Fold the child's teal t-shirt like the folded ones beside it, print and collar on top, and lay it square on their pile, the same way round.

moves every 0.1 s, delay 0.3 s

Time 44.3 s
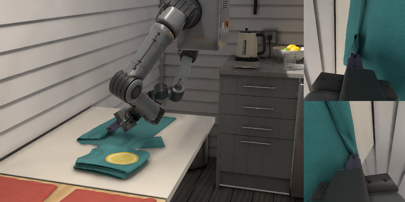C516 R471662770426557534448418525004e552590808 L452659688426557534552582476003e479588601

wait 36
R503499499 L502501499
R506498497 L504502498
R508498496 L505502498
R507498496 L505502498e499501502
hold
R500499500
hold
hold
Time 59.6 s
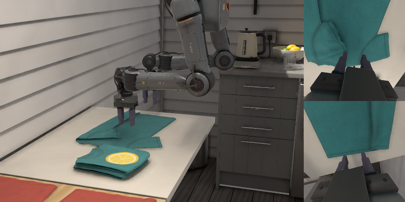C516 R501648756500600500410500543043e593588753 L477649674502600498590497457043e552589628

R523512487 L529511486500501501500
R522512489 L527511487
R520512490 L525511487501500500500
R519512491 L524512489501500500500
R517512492500501500500 L520512491
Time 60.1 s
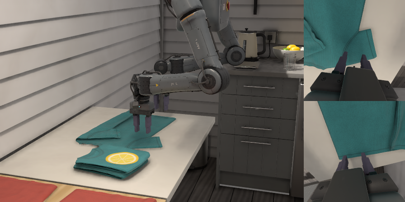C516 R515654749500600500410500544043e605583755 L494655666501600499590499456043e557582606

R513512494 L515511492
R507507496 L509506496
L503502499
hold
hold
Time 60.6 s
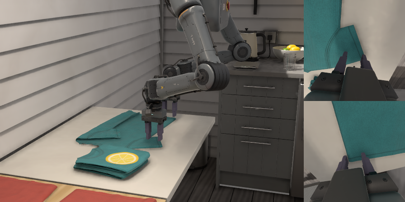C516 R524661745500600500410500545043e610580758 L505661660500600499590499456043e552577591

R500503500 L500503500
R500507501 L501506500
R499509501e497502494 L501508500500500501500
R499509501e497502494 L501509501
R500509501e498502496 L500509501
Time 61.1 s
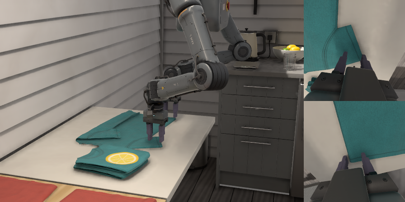C516 R524662745500600500410500544043e609580758 L505662661501600500590499456043e551577591

R500507502e498501497 L501507502
R500504501e498500498 L501504501
Re499500500
hold
hold
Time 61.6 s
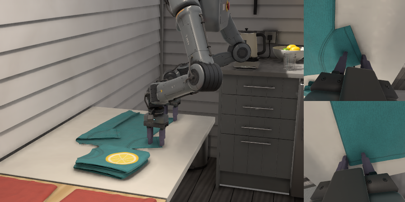C516 R523666745500600500410500544043e608581756 L506666661500600500590500456043e546577589

R498503502500500499490 L498502501500500500490
R496503503500500499490 L496502503500500500490
R496502503500500500490 L496502503501500500490
hold
R501503500500500499496
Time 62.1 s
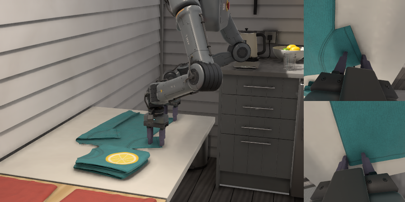C516 R523666746500600500410500545043e608581756 L505666661500600499590500456043e547578590

L500502499500500500494
hold
hold
R499503501500500499490 L497503501500500500490
R496503502500500499490 L495503502
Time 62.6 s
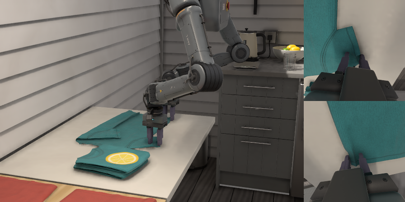C516 R522666746499600500410499544029e607582756 L504666662500600500590500456033e547578591

R498503501499500499497 L496502501500500500490
R499503501 L497502501500500500490
R500503500500500500500 L499503500499501500503
hold
hold
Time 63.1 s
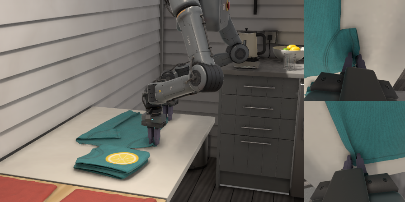C516 R520666747500600500410500545016e606582754 L503666663500600500590500456013e548579593

hold
L500502499
hold
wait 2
R498503502500500500492 L497503501500500500492
R495503503500500500492 L495503502500500500492
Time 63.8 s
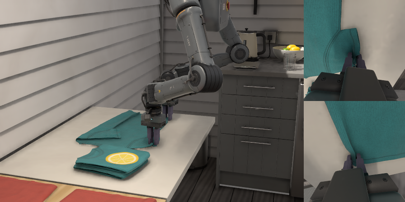C516 R520666747500600500410500544016e606582755 L503666663500600500590500455017e547579592

R496503503500500499492 L495502502500500500491
R498503501
hold
R502503499500500500495
L501503499500500500495
hold
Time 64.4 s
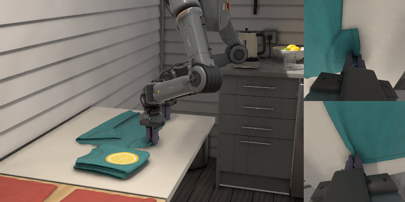C516 R519666748500600500410500544007e605583754 L501666664500600500589500455007e547580594

hold
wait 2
L501502499500500500500
Le486500494
Le475500491
Le474500492
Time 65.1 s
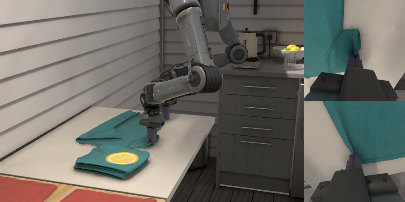C516 R518666748499600500411499545004e605583755 L501666664500600500590500456003e547580594

Le474500493
Le472499493
L500502500e470498494
Le468498495
Le468497496
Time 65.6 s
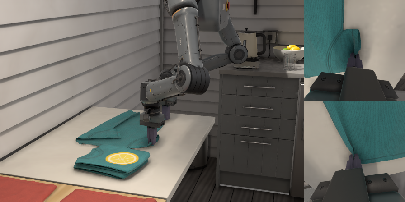C516 R519666748499600500411499545004e605583755 L501666664500600500590500456003e533579589

Le467495496
L501502500e466494497
Le466494499
Le467493500
Le467492502
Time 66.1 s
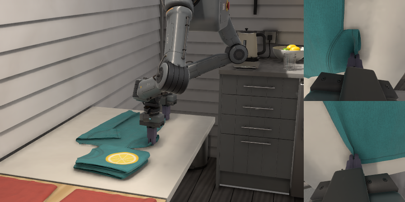C516 R519666748499600500411499545004e605583755 L501666664499600500590500456003e516577587

Le467491503
Le468491505
Le469491506
Le470490508
Le470489509
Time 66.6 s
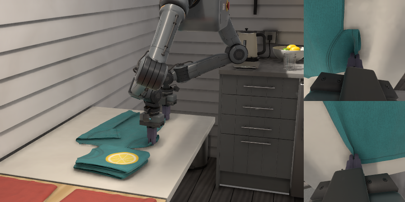C516 R519666748499600500411499545004e605583755 L501666663500600500590500456003e498573588

Le471489511
L501502501e472489512
Le472489514
Le473488515
R502500500499499498500 L500494501500500499500e480490511
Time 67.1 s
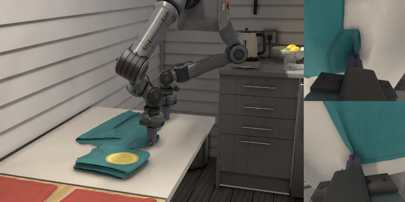C516 R519666748499600500411499545004e605583755 L501666663500600500590500456003e483567593

R501496500 L499484501499500498500e488493505
R500493500499500497500 L497479501499500497500e492494503
R499493501499500497500 L495478503499501497500
R497493501498500497500 L493480503498501497500
R497494501498500497500 L492481504498500497500e487493511
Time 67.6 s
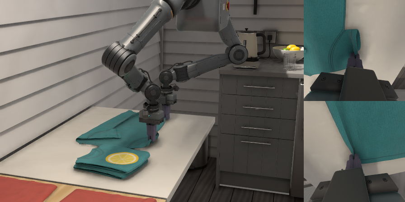C516 R519664748502600499410502544004e604583753 L500660664502600499590498456003e473562598

R496494502499500497500 L491482505498500497500e485491512
R496494502499500497500 L488483506498500497500
R496494502498500497500 L488484507498500497500e486490511
R497495501498500497500 L487485507498500497500e482485513
R496496502499500497500 L485486508498500496500e481483514
